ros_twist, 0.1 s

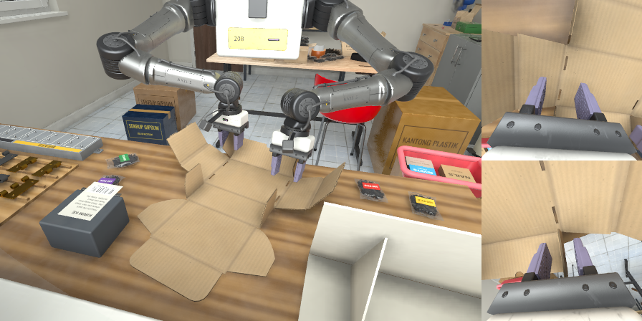R 399 -39 57, 0 3 -100, -36 -93 -2, 40. L 547 132 65, 25 -8 -97, -34 -94 -1, 50. Base. Camera 1151 102 480, -83 -12 -54, -15 99 1

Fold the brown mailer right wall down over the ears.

right_twist: {linear: {x: -0.017, y: 0.005, z: 0.001}, angular: {x: -0.05, y: -0.21, z: -0.03}}
right_gripper: {position: 0.040}
left_twist: {linear: {x: 0.000, y: 0.000, z: 0.000}, angular: {x: 0.00, y: 0.00, z: 0.00}}
left_gripper: {position: 0.050}
cmd_vel: {linear: {x: 0.000, y: 0.000}, angular: {z: 0.00}}
